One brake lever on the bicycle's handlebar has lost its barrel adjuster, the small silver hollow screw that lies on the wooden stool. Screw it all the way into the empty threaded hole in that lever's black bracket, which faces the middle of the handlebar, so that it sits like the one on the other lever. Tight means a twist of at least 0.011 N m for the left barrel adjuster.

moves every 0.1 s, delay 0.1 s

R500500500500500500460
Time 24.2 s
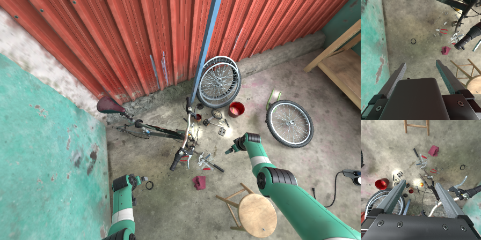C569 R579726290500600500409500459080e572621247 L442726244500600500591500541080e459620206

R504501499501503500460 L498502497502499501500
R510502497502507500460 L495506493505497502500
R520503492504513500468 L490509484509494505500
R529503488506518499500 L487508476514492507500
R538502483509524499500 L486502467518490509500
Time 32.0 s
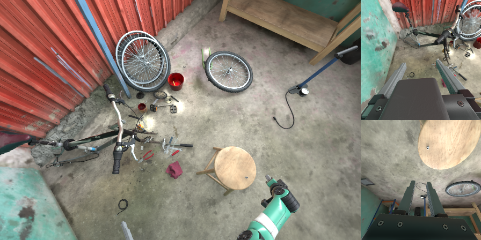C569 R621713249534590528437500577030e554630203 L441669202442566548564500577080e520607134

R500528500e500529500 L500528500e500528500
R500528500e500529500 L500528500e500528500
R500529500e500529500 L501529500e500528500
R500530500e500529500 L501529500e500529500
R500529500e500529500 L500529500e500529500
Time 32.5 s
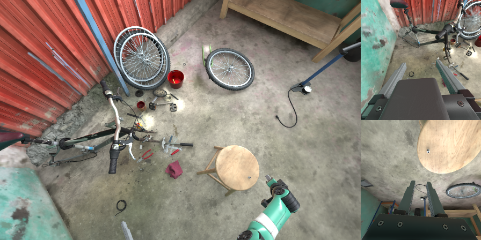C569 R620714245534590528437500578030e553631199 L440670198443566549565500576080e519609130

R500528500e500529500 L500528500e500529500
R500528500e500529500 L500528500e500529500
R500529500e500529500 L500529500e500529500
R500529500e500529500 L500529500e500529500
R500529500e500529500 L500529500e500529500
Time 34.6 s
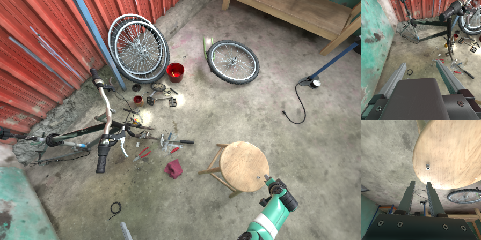C569 R616713248534590527437500578030e550630200 L437667201443566549565500576080e516606133

R486537505
R492532503
R496525501
R498518500
R499511500
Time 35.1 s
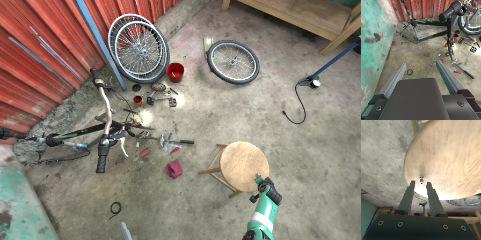C569 R611726250534590528437500578030e555630202 L438667201443566549565500576080e516606133

hold
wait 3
R500501500
R500502501500500500470
hold
hold
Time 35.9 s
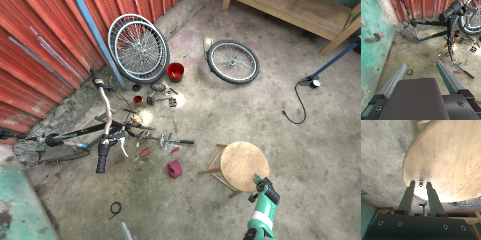C569 R611728250534590528437500578030e557631203 L437667201443566549565500576080e516606133

hold
hold
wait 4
R500493500
R500484500
R500470500
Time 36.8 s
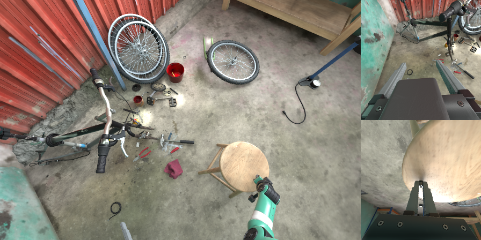C569 R611727250534590528437500578009e557631203 L437667201443566549565500576080e516606133

R504458502500500498500
R519448509501496490500
R536441518503492480500
R551435527504488470500
R556431532505486465500
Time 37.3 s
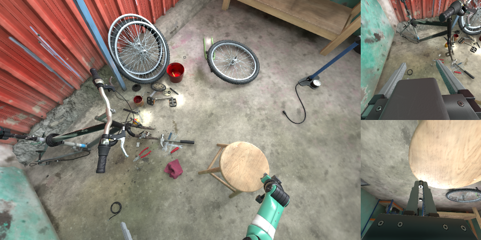C569 R617711253542586530434506575009e552629198 L437667201443566549565500576080e516606133

R554427537505485462500
R549424539505484461500
R540421542505483460500
R532418543505482460500
R521415544505480460500
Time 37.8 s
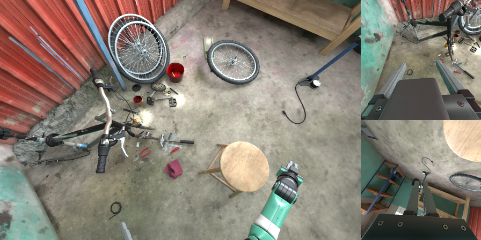C569 R636683267569556546430536562009e552629197 L438667201443566549565500576080e516606133

R512414545504480459500
R501414545504479459500
R492417544503479460500
R487433536502482468500
R486453527501486477500
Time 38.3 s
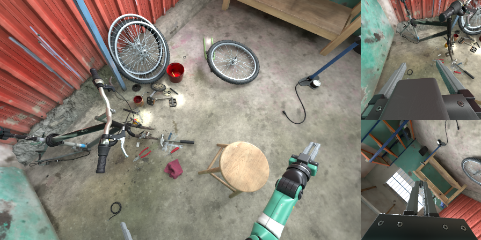C569 R639651284573515567443567547009e553630198 L437667201443566549565500576080e516606133

R488468518501490483500
R489475514501492487500
R490478512501493488500
R489479512501494488500
R489479512501494488500
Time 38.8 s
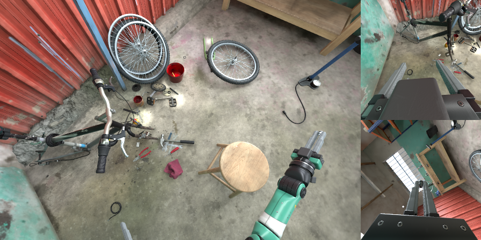C569 R634638291564499576453579541009e554630198 L437667201443566549565500576080e516606133

R480471518501490483500
R466458526500484474500
R448449533499478465500
R433448535498473459500
R422456533497471457500
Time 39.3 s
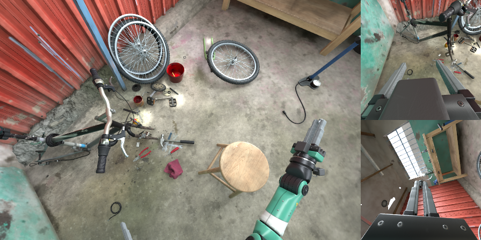C569 R624624299547482586472590534009e555630199 L437667201443566549565500576080e516606133

R415466530495469456500
R411479524494468455500
R409492518492468455500
R411507510490468456500
R414521503488468456500
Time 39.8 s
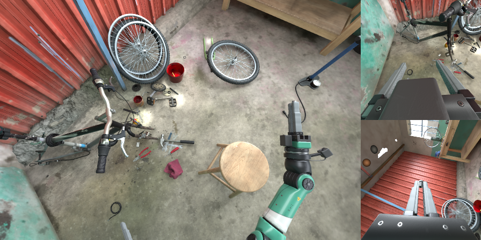C569 R592613309497475597516596525009e557631200 L438667201443566549565500576080e516606133

R421534495486468457500
R429545488483468457500
R440555479481469458500
R451563471478470458500
R465568463475472459500
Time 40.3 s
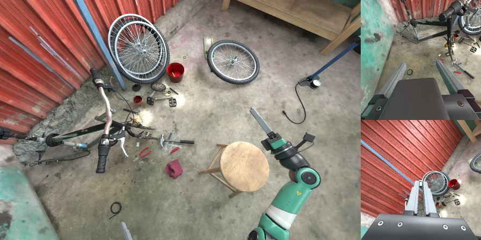C569 R563627307453509588557579523009e559631202 L437667201443566549565500576080e516606133

R479570455473473460500
R494569448470475461500
R507565442469477463500
R516554442469481468500
R520541447473486474500
